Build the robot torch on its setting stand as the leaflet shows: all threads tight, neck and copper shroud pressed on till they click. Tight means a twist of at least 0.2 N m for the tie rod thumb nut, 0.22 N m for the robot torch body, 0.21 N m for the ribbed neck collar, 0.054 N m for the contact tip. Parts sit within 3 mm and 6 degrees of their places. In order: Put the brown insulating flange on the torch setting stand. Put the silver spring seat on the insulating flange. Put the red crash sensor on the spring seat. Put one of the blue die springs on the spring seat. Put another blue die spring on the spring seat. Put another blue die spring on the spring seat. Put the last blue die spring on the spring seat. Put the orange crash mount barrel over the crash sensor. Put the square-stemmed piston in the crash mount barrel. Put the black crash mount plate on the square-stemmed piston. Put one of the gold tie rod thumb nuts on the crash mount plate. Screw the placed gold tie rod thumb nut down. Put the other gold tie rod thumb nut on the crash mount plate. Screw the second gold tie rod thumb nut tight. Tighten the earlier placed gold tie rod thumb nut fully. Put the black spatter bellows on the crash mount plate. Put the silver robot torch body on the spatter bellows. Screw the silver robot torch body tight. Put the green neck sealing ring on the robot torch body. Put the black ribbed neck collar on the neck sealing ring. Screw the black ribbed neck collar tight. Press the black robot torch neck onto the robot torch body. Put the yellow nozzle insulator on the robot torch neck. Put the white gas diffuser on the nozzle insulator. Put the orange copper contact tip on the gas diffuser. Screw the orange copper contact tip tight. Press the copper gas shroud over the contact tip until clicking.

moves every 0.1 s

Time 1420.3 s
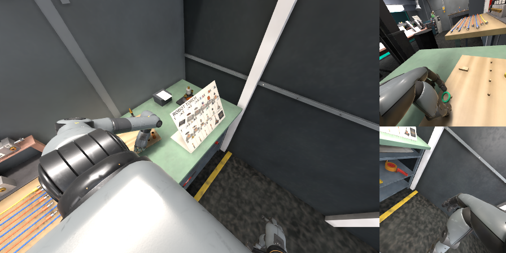C551 R577678243500600500564500577096t517487622i529606623m506607625r482607621e521602150 L419680349464593505504496600016t518476623i525432624m506456575r487460566e408583309 E540552

Lt501484496i499514496m500500497r500500497
Lt501478494i498521493
Lt499505502i500493502m500500502r500500501
Lt499511503i501487504m500500503r500500503
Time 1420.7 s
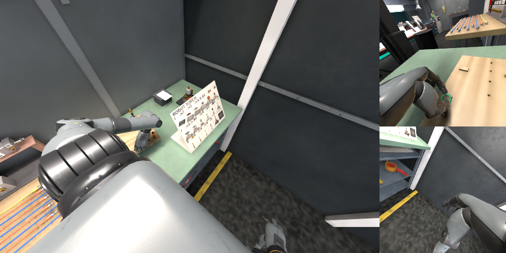C551 R577678243500600500564500577096t517487622i529606623m506607625r482607621e521602151 L419680350464593505504496600003t517468622i525440623m506456573r487460564e408583309 E540552

L500501500t499513502i501486503
L500501500499500500500t500502501i500502501
Lt500498500i499507499
Li499508499
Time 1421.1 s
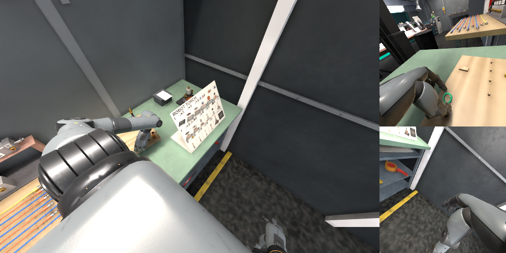C551 R577678243500600500564500577096t517487622i529606623m506607625r482607621e521602151 L419680349464593505504496600016t517477624i525433626m506456575r487460567e409583309 E540552

Li499507499
hold
Li500505500
Li500504500
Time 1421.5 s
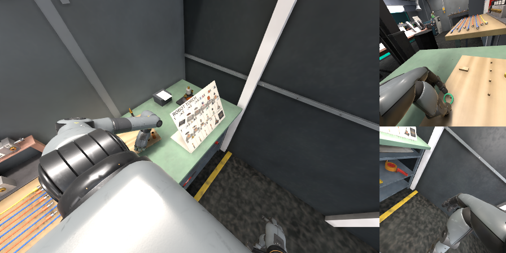C551 R577678243500600500564500577096t517487622i529606623m506607625r482607621e521602151 L419680349464593505504496600011t517476624i525440625m506456575r487460567e409583309 E540552

Li500504500
Lt500496499i500502499
Lt500494499i500503499m500500497r500500498
Lt500493499i500503499r500500497
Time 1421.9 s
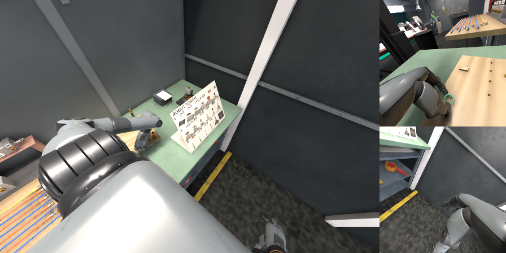C551 R577678243500600500564500577096t517487622i529606623m506607625r482607621e521602151 L419680349464593505504496600009t517474624i524442624m506456574r487460566e409583309 E540552

Lm500500497r500500497
Lm500500497r500500497
Li500503499m500500497
Lr500499498
